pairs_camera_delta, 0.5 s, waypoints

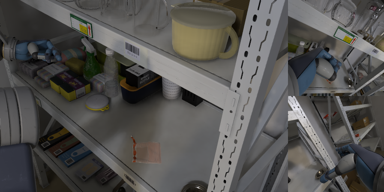R -27 292 593, 42 -38 83, 91 16 -38, 81, tips 13 -10 103, 18 89 104, 3 90 105, -11 90 102. L -230 -100 810, 80 51 -31, -55 44 -70, 0, tips 18 -37 68, 15 -40 105, 5 -36 63, -8 -34 56. Camera 779, 2 -81 -59

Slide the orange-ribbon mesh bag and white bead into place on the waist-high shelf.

R: position x=-1 y=+39 z=+28 | L: position x=-1 y=+39 z=+28 thumb thumb_x=+0 thumb_y=+0 thumb_z=+0 index index_x=+0 index_y=+0 index_z=+0 middle middle_x=+0 middle_y=+0 middle_z=+0 ring ring_x=+0 ring_y=+0 ring_z=+0
